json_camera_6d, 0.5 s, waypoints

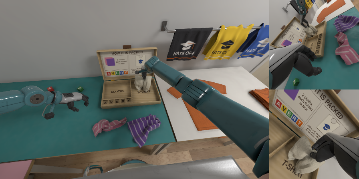R 70 -91 767, -1 65 76, -11 -76 64, 0, tips 14 40 122, 21 55 125, 4 55 124. L -304 100 581, 0 64 77, -70 55 -45, 36, tips 15 -22 124, 21 -72 125, 4 -72 125. Base. Head -7 50. Camera 1432, 0 -64 -77
{"right": {"position": [0.070, -0.091, 0.767], "rotation": [-0.994, 0.076, -0.075, -0.107, -0.760, 0.641], "gripper": 0.000, "thumb": [0.014, 0.040, 0.122], "index": [0.021, 0.055, 0.125], "middle": [0.004, 0.055, 0.124]}, "left": {"position": [-0.304, 0.100, 0.581], "rotation": [0.712, 0.539, -0.449, -0.702, 0.549, -0.454], "gripper": 0.036, "thumb": [0.015, -0.022, 0.124], "index": [0.021, -0.072, 0.125], "middle": [0.004, -0.072, 0.125]}, "base": [0.000, 0.000, 0.000], "head": [-0.115, 0.874]}

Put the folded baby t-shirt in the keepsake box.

{"right": {"position": [0.078, 0.002, 0.769], "rotation": [-0.994, 0.077, -0.072, -0.105, -0.779, 0.618], "gripper": 0.000, "thumb": [0.017, 0.056, 0.116], "index": [0.021, 0.043, 0.120], "middle": [0.004, 0.051, 0.122]}, "left": {"position": [-0.304, 0.100, 0.581], "rotation": [0.712, 0.539, -0.449, -0.702, 0.549, -0.454], "gripper": 0.036, "thumb": [0.015, -0.021, 0.124], "index": [0.021, -0.072, 0.125], "middle": [0.004, -0.072, 0.125]}, "base": [0.000, 0.000, 0.000], "head": [-0.116, 0.874]}
